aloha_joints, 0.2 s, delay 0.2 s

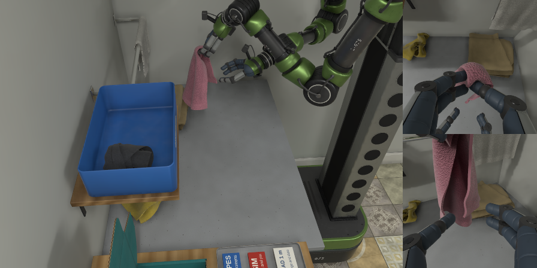R joints -43 -23 121 -27 -31 136, 467 -46 280, 87 -23 -43, -25 -97 0, 46, tips 0 -31 144, 12 32 146, -12 32 146. L joints -29 11 122 24 -87 110, 541 -47 385, 57 -5 -82, -9 -100 0, 0, tips 0 7 142, 12 -10 145, -12 -9 144. Torso joints 722. Base. Camera 574 1041 1001, -1 -73 -68, -100 4 -3
[-0.502, 0.194, 2.126, 0.425, -1.517, 1.918, 0.00, 0.000, 0.007, 0.142, 0.012, -0.010, 0.145, -0.012, -0.009, 0.144, -0.743, -0.398, 2.116, -0.477, -0.538, 2.368, 0.37, 0.000, -0.031, 0.144, 0.012, 0.032, 0.146, -0.012, 0.032, 0.146, 0.722, 0.000, 0.000, 0.000]

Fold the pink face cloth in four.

[-0.502, 0.194, 2.127, 0.425, -1.517, 1.918, 0.00, 0.000, -0.008, 0.133, 0.012, 0.004, 0.139, -0.012, 0.005, 0.138, -0.628, -0.341, 2.021, -0.292, -0.460, 2.175, 0.39, 0.000, -0.034, 0.145, 0.012, 0.032, 0.147, -0.012, 0.032, 0.147, 0.722, 0.000, 0.000, 0.000]
